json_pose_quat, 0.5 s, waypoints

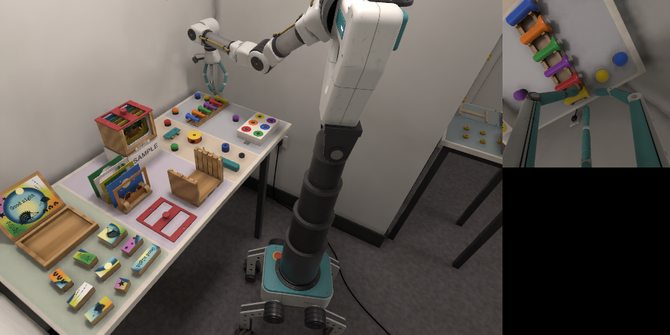R 474 -652 863, -9 4 -100, 4 -100 -5, 36, tips 0 -24 200, 21 12 199, -21 12 200. Base. Camera 180 680 1595, 5 -74 -68, -99 -11 4
{"arm": {"position": [0.474, -0.652, 0.863], "rotation": [0.022, -0.999, -0.022, 0.043], "gripper": 0.036, "thumb": [0.000, -0.024, 0.200], "index": [0.021, 0.012, 0.199], "middle": [-0.021, 0.012, 0.200]}, "base": [0.000, 0.000, 0.000]}

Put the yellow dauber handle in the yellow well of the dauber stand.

{"arm": {"position": [0.475, -0.651, 0.827], "rotation": [0.028, -0.998, -0.027, 0.049], "thumb": [0.000, -0.025, 0.200], "index": [0.021, 0.013, 0.200]}}
